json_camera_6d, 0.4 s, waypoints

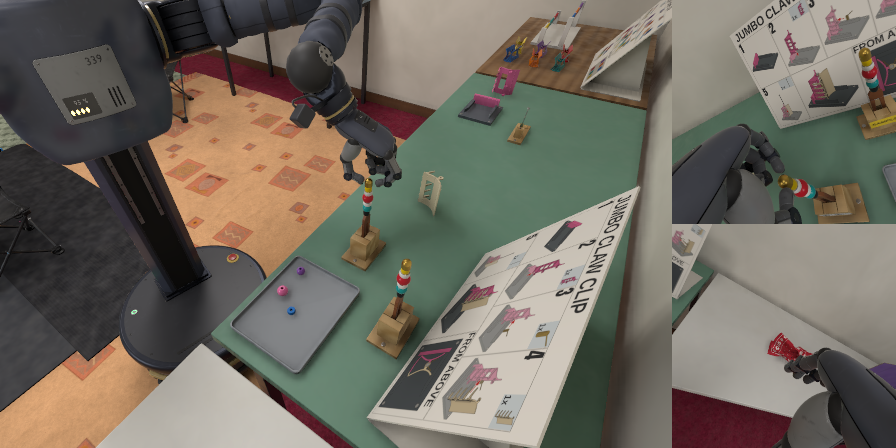R -455 22 270, 1 71 70, 63 54 -56, 96, tips 15 -12 123, 21 106 124, 4 106 125, -13 107 122, -28 104 102. L 61 -70 642, 2 71 70, -97 -17 19, 9, tips 17 -30 106, 18 -64 108, 6 -44 74, -10 -40 66, -22 -39 59. Base. Camera 584, -1 -71 -70
{"right": {"position": [-0.455, 0.022, 0.270], "rotation": [0.775, -0.452, 0.442, 0.632, 0.540, -0.556], "gripper": 0.096, "thumb": [0.015, -0.012, 0.123], "index": [0.021, 0.106, 0.124], "middle": [0.004, 0.106, 0.125], "ring": [-0.013, 0.107, 0.122], "little": [-0.028, 0.104, 0.102]}, "left": {"position": [0.061, -0.070, 0.642], "rotation": [-0.255, 0.679, -0.688, -0.967, -0.168, 0.192], "gripper": 0.009, "thumb": [0.017, -0.030, 0.106], "index": [0.018, -0.064, 0.108], "middle": [0.006, -0.044, 0.074], "ring": [-0.010, -0.040, 0.066], "little": [-0.022, -0.039, 0.059]}, "base": [0.000, 0.000, 0.000]}

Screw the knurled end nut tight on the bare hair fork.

{"right": {"position": [-0.455, 0.021, 0.270], "rotation": [0.774, -0.453, 0.442, 0.633, 0.540, -0.555], "gripper": 0.096, "thumb": [0.015, -0.012, 0.123], "index": [0.021, 0.106, 0.124], "middle": [0.004, 0.106, 0.125], "ring": [-0.013, 0.107, 0.122], "little": [-0.028, 0.104, 0.102]}, "left": {"position": [0.059, -0.070, 0.642], "rotation": [0.583, 0.567, -0.582, -0.812, 0.421, -0.404], "gripper": 0.010, "thumb": [0.018, -0.030, 0.106], "index": [0.017, -0.064, 0.108], "middle": [0.006, -0.044, 0.074], "ring": [-0.010, -0.040, 0.066], "little": [-0.021, -0.039, 0.059]}, "base": [0.000, 0.000, 0.000]}
